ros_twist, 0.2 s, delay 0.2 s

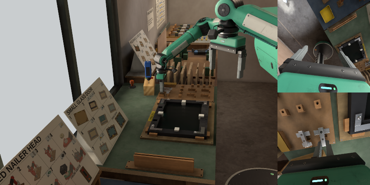R 631 -412 44, 0 -1 -100, 27 96 -1, 15. L 463 420 466, -1 0 -100, 56 -83 0, 110. Base. Camera 746 1369 821, 2 -91 -41, -100 0 -6

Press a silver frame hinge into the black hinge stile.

right_twist: {linear: {x: 0.020, y: 0.122, z: 0.060}, angular: {x: 0.00, y: 0.00, z: -1.11}}
right_gripper: {position: 0.000}
left_twist: {linear: {x: 0.000, y: 0.000, z: 0.000}, angular: {x: 0.00, y: 0.00, z: 0.00}}
left_gripper: {position: 0.110}
cmd_vel: {linear: {x: 0.000, y: 0.000}, angular: {z: 0.00}}
